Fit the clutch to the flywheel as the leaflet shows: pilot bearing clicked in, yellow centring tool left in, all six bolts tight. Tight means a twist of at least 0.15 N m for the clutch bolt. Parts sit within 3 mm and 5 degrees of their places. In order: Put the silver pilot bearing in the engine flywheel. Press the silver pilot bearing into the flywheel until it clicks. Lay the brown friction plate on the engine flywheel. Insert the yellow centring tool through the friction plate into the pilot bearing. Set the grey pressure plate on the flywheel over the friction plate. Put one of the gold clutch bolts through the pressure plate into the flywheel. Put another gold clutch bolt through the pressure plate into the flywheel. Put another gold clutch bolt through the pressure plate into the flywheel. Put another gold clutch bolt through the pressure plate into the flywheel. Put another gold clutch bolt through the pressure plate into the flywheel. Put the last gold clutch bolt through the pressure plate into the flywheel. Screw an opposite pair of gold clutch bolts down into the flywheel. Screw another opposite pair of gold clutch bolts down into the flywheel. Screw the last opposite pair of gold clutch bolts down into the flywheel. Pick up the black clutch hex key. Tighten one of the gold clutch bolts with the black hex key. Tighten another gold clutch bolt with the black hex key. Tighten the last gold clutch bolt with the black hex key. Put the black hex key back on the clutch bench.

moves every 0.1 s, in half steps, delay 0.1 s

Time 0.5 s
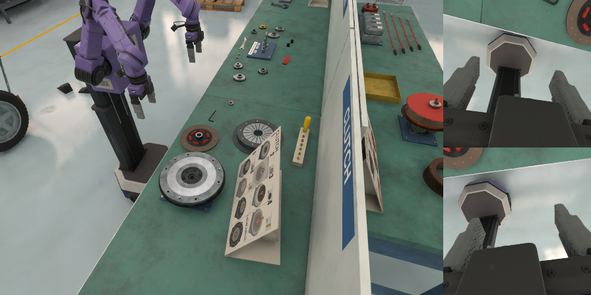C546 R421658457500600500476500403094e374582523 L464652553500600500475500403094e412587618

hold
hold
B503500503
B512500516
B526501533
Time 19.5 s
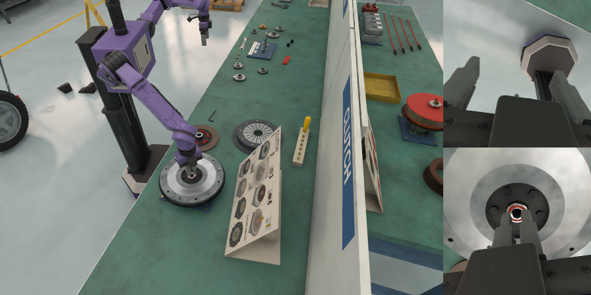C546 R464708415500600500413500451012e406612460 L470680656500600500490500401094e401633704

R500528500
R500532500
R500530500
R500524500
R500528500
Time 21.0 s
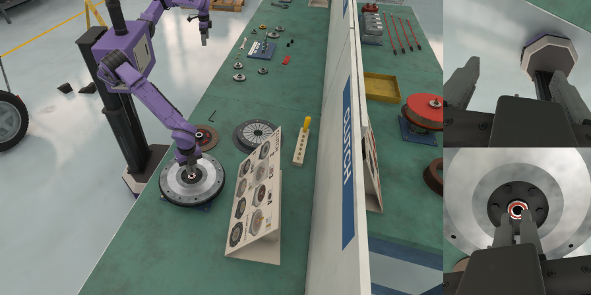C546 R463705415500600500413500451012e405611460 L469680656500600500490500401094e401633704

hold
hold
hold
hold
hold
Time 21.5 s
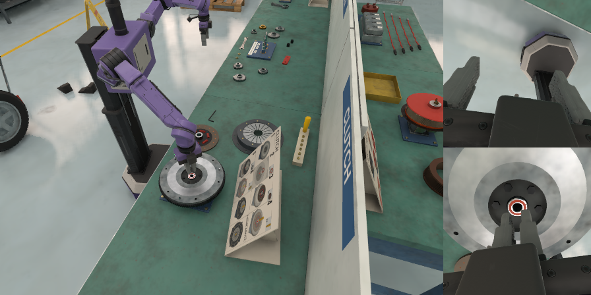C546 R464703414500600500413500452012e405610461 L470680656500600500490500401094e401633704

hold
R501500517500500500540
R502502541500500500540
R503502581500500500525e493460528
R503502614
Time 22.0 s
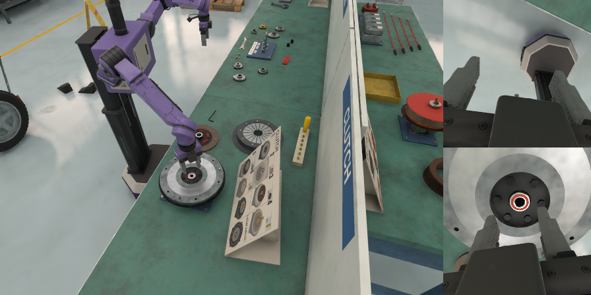C546 R464703418500600500413500451055e405609462 L470680656500600500490500401094e401633704

R505504640
R505504650
R506508657
R507510658e514458571
R504518658e520468570
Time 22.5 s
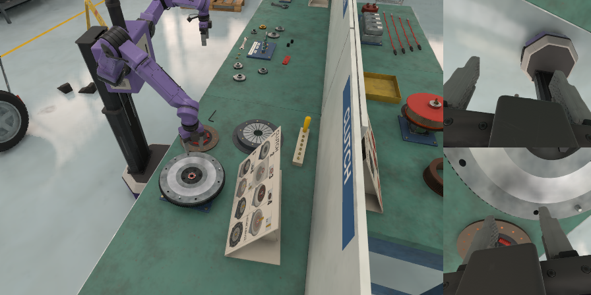C546 R465704448500600500413500451055e405597473 L470680656500600500490500401094e401633704

R505526655e526476569
R505534650e533484569
R505536640e536492567
R505532613e530498554
R504524582e523502540
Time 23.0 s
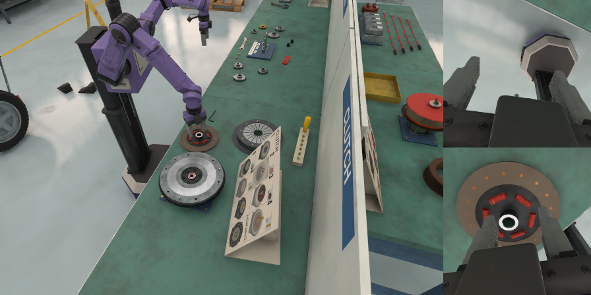C546 R465710479500600500413500451055e411592489 L470680656500600500490500401094e401633704

R502514546500500500500e512502521
hold
R498502505
hold
hold
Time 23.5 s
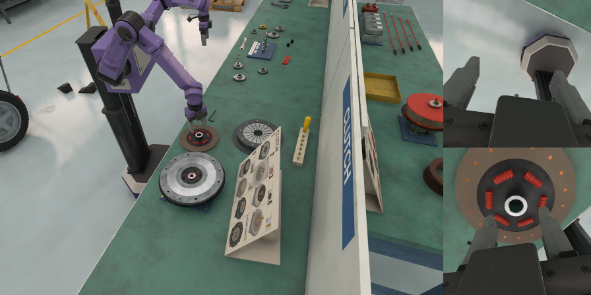C546 R465713487500600499413500451055e414592494 L470680656500600500490500401094e401633704

hold
R503514501
R503532501
R503558501
R504570498502500499500
R502564499
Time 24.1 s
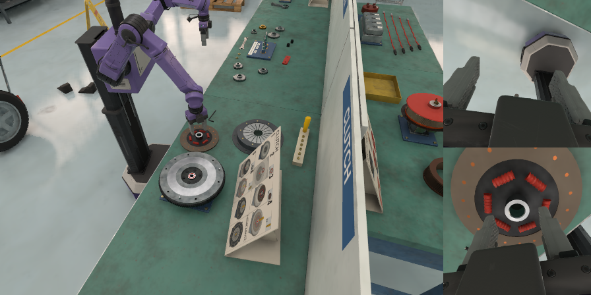C546 R466719488500600500413500451055e417595494 L469680656500600500490500401094e401633704

R502546499
R500524500
hold
hold
hold
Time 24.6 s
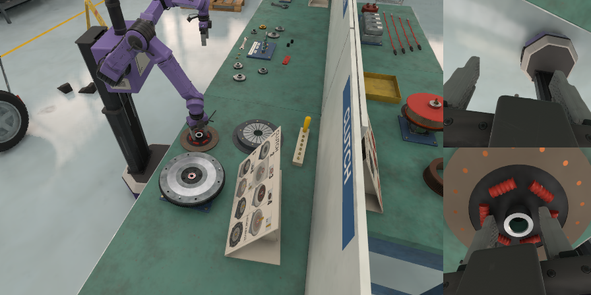C546 R466726488501600500413501451055e422600493 L469680656500600500490500401094e401633704

hold
R498504501499500503460
R498504501499500503460
R499504498501500502460
hold
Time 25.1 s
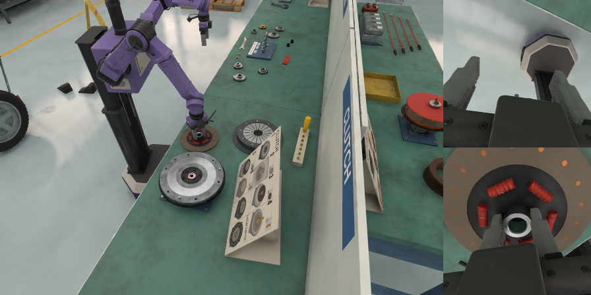C546 R466726488500600500413500451035e422600493 L469680656500600500490500401094e401633704

R499496498
R500486496500500500500
R498460487
R498422477
R495392458
R492374437
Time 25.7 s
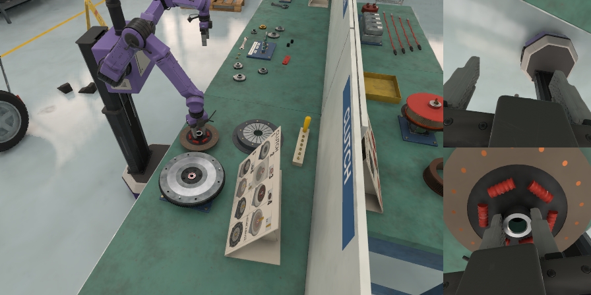C546 R466719485500600501413500451035e419597492 L470680656500600500490500401094e401633704

R490386409
R490416383
R486452360e457508432
R486476345e469526422
R482488338e477536420
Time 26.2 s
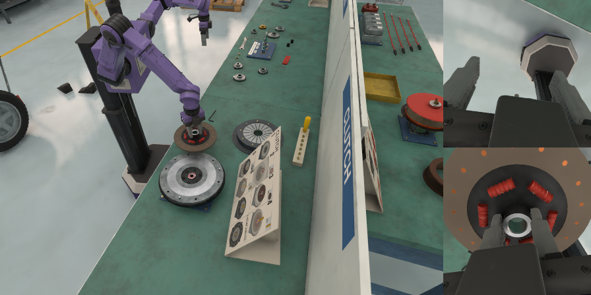C546 R464702463500600501413500451035e405591484 L470680656500600500490500401094e401633704

R481492336e483544422
R481496340
R483500349
R487502371
R491506407
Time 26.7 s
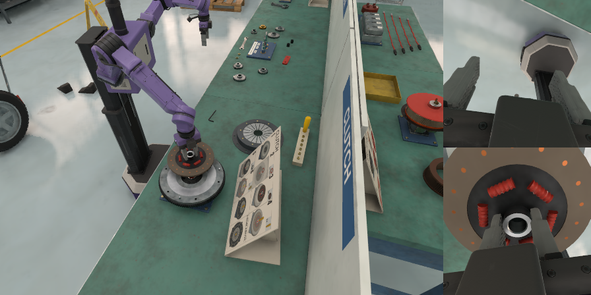C546 R462702430500600501413500451035e402600468 L470680656500600500490500401094e401633704

R494504445
R497500475
hold
hold
hold
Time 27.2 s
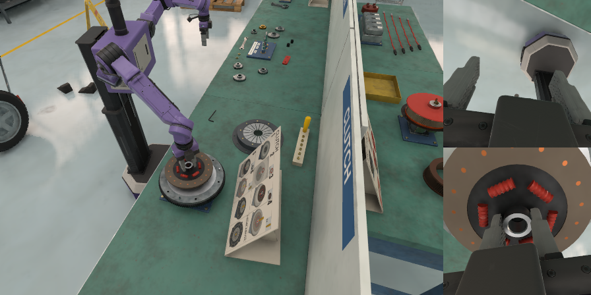C546 R461704420500600500413500452035e402606462 L470680656500600500490500401094e401633704

hold
hold
hold
R500490504
hold
hold
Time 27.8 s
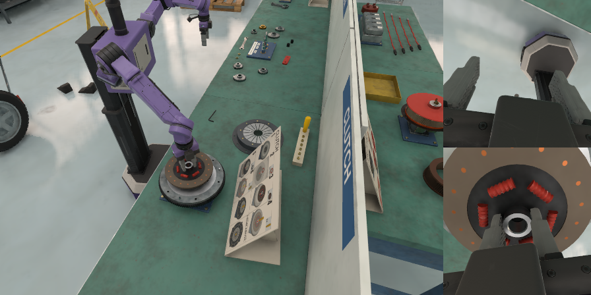C546 R461704420500600500413500452035e402606462 L470680656500600500490500401094e401633704

hold
R502492495500502500500
R505494487
R509500478
R512508474
R509516478
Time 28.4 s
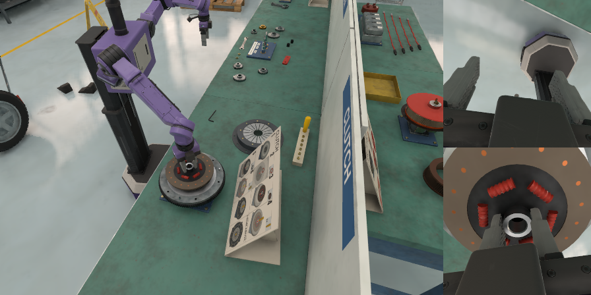C546 R462704418500600501412500452035e403607462 L470680656500600500490500401094e401633704

R505520487
R502516495
R500508500
hold
hold
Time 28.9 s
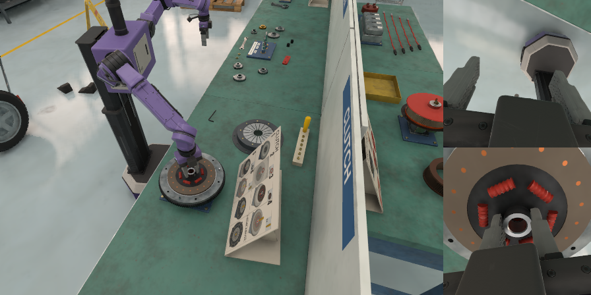C546 R463708415500600500412500452035e406612460 L470680656500600500490500401094e401633704

R498502501
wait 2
R498506501498500501515 L500500500500500500460
L500500500500500500460
L500500500500500500460
L500500500500500500489
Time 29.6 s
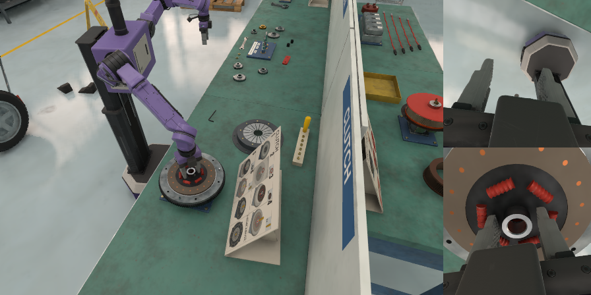C546 R463709415499600500412499452050e406612460 L470680656500600500490500401052e401633704

R500498500 L499500503
R501488502 L500504518500496500500
R498476505 L500508538500490500500
R495456522 L504518573500480500500
R489438547e469446524 L504526607500472500500e473622513
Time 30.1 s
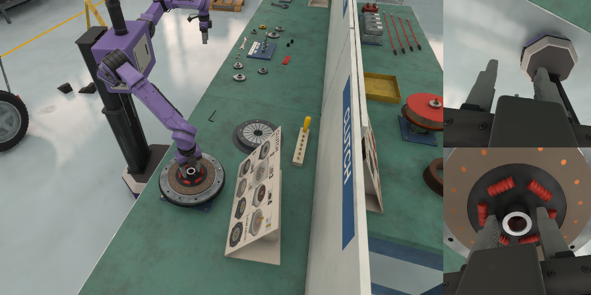C546 R463707415500600500412499452050e406611461 L470681660500600500493500400050e400637705

R484430583 L506534632500466500500e464614508
R477432613 L504540651500462500500e453584505
R471438634 L503540656503460501500e457548503
R466442643 L502538657503460501500
R466444647 L503536649503460501500
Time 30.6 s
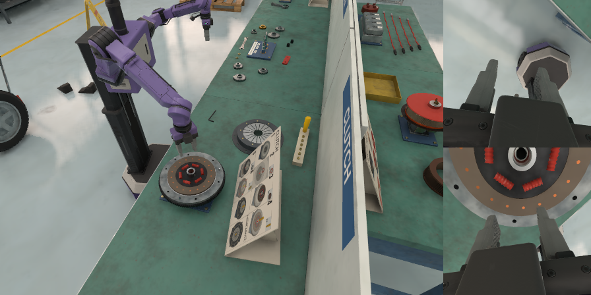C546 R459693435500600499412500452050e398596470 L470688688500600499518499402050e393657707

R466444647503500501500 L503534640503462501500
R467446644e465436617 L503528614503470501500
R470448636e493444661 L502520583502478499500e496498502
R477460609e512462669 L503510547
R484472578e518482644
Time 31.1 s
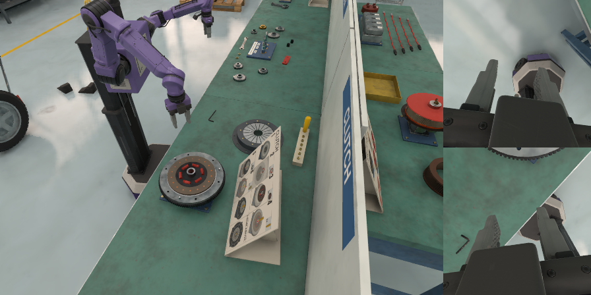C546 R451682465500600499412500452050e389581493 L470694712500600499540499408050e390661707

R493486545e513496587
Re508498540
hold
hold
hold
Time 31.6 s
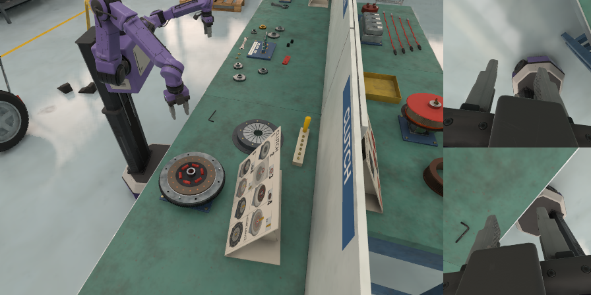C546 R450679472500600500412500452050e391578512 L471694714500600499541499409050e390660707

hold
hold
hold
R500502496
hold
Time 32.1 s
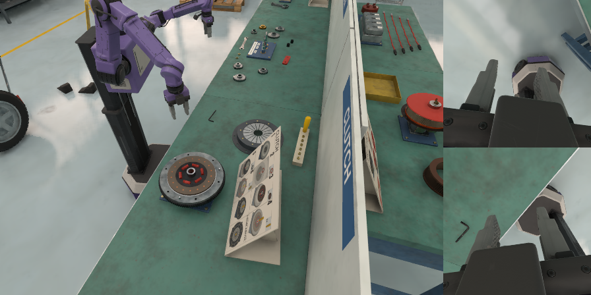C546 R450679473500600500412500452050e391578511 L471694714500600499541499409050e390660707

hold
hold
hold
B498500494
B495500483
B492500470
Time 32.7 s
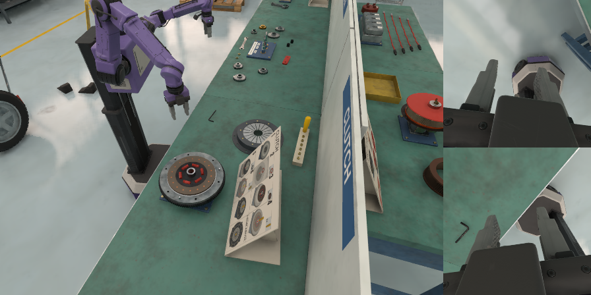C546 R449679472500600500412500452050e391578511 L471694713500600499540499409050e390660707

R495500498 L499498498 B489500458
B487501447
R496500498 L501498497 B484501437
B482501431
R497500500500502500500 B480501425
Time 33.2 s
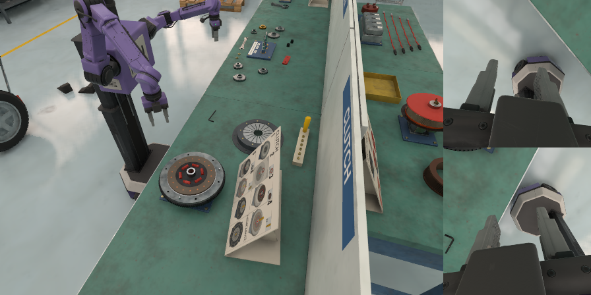C546 R426679460500600500406500467050e374578508 L486694695500600499525499403050e404660701

L499500498 B479502420
B478502418
B478502419
B479502422
B480502425
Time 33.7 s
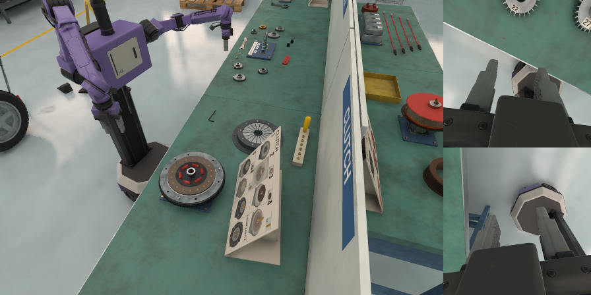C546 R379679449500600500400500496050e344578510 L503694657500600499497499400050e427660686

B482502432
B484501440
B487501451
L501500503 B489501461
R503500499 B492501472
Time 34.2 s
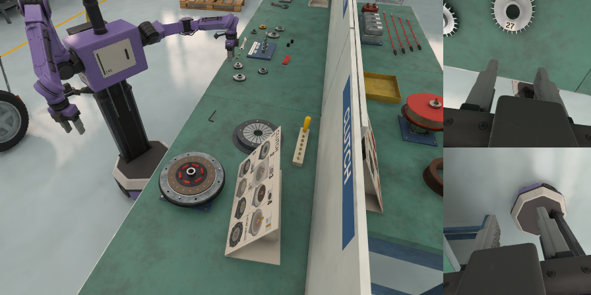C546 R340679450500600500402500519050e320578517 L510694623500600500474500404050e443660669

R504500500 B496501485
R504500500500498500500 L500500504 B501501496
B507501499
B516501497
B527500493
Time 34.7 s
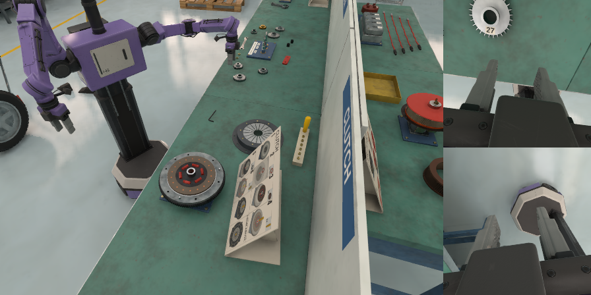C546 R332679451500600500403500524050e315578519 L510694615500600499468499405050e446660664

B536500489
B544500487
L502502494 B551500486
B557500484
B562499482
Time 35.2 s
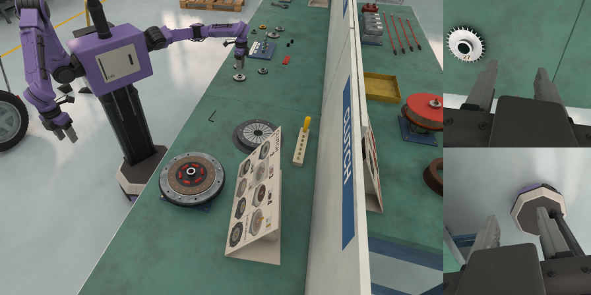C546 R341679436500600500404500527050e326578504 L524694594500600499465499406050e462660645

B566499481
B569499482
B570499482
B571499481
B570499482
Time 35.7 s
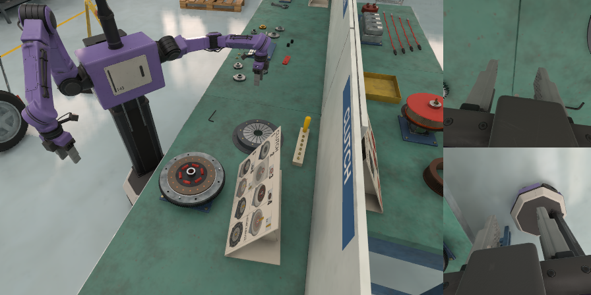C546 R354679409500600500406500533050e344578478 L547694555500600500459499409050e488660610

B567499483
B562499483
B558499484
B552499486
B545499489
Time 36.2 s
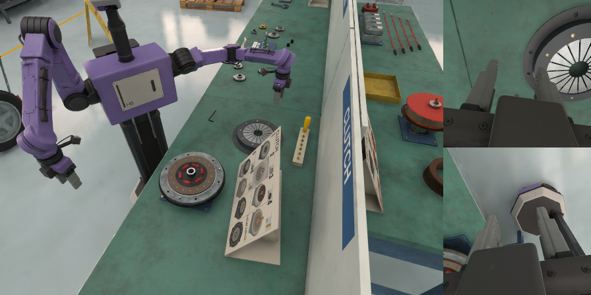C546 R365680381500600500408500539050e359578451 L568695515499600500454499411050e511660574

B536499492
B528499494
B519500497
B509500499
hold
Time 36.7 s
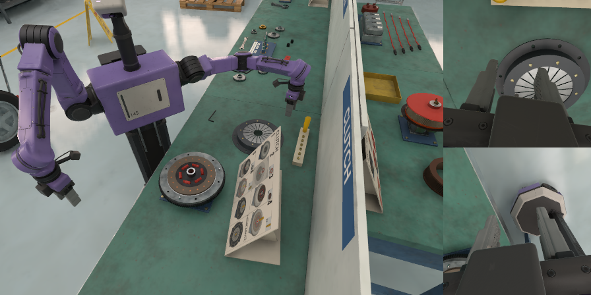C546 R370680366500600501409500542050e367578437 L577695493499600500451500413050e523660554

hold
hold
hold
hold
hold
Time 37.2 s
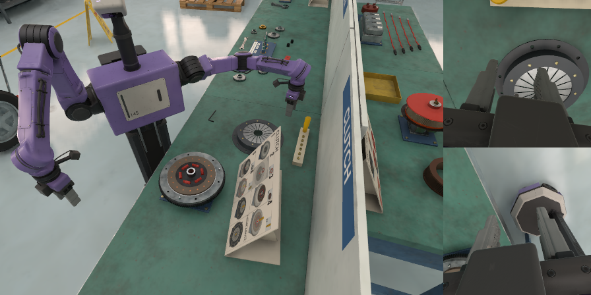C546 R370679366500600500409500542050e367578436 L577694493500600499451499413050e523660554

hold
L520498502
L545500500
L586500498
L614502500500498500500
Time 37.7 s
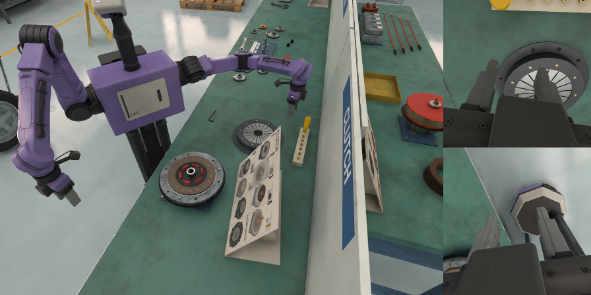C546 R370679366500600500409500542050e367578436 L580694493499600499451499413050e524658553

L614498502
L593496504501498496500
L557494503
hold
hold
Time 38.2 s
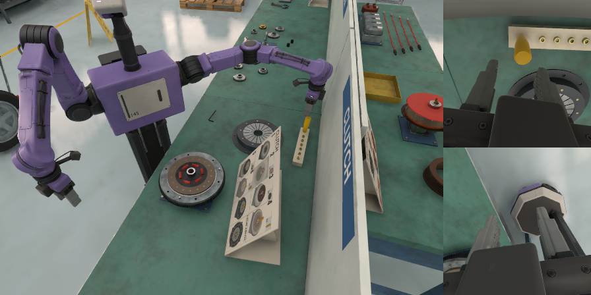C546 R370679366500600500409500542050e367578436 L599694494499600500452500413050e530641541

hold
hold
L497516493
L494534487
L493560484500498500500
